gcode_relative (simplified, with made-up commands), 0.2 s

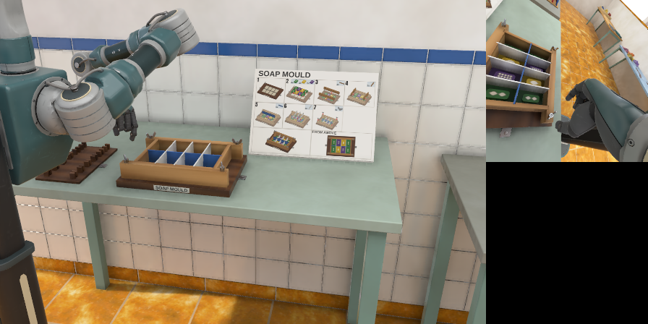R 382 20 162, 1 2 -100, -16 -99 -2, 32, tips 15 14 124, 15 79 125, 6 44 74, -10 40 66, -21 39 60. Base. Camera -636 -881 669, 81 41 -42, 45 -89 -1

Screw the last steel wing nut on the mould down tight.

G91 G1 X-0.8 Y-0.4 Z33.6 A0.0 B0.0 C0.0 S32.9
